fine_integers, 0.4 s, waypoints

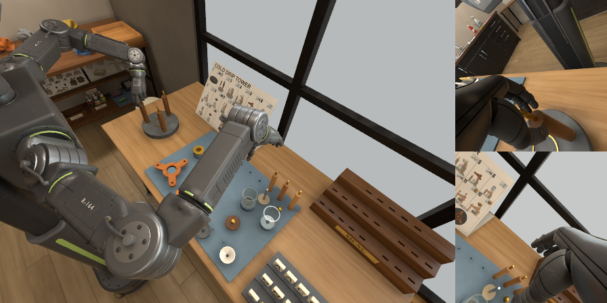R 519 -442 335, 0 0 -100, 100 0 0, 81, tips 13 -10 103, 18 89 104, 3 90 105, -11 90 102, -24 88 86. L 422 215 160, 0 0 -100, 65 76 0, 27, tips 15 -20 104, 20 -60 105, 5 -60 105, -8 -36 47, -18 -35 43. Base. Camera 169 -658 820, 44 44 -78, 74 -67 3
51908,-44202,33487,-22208,-22199,36,8060,1256,-1037,10329,1775,8900,10427,331,8963,10528,-1055,8990,10218,-2367,8785,8576,42172,21511,15955,10874,29470,-36,2718,1522,-2013,10390,1981,-6021,10511,528,-5961,10529,-812,-3615,4710,-1830,-3534,4285,0,0,0

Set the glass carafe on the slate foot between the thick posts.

51883,-44217,33488,-22204,-22193,25,8060,1252,-1034,10330,1776,8898,10428,330,8961,10529,-1056,8989,10218,-2367,8783,8577,43216,21898,22979,5232,30960,37,5940,1304,-356,10395,1982,-7581,10515,529,-7537,10515,-803,-3458,5335,-1742,-3195,4863,2,7,-1
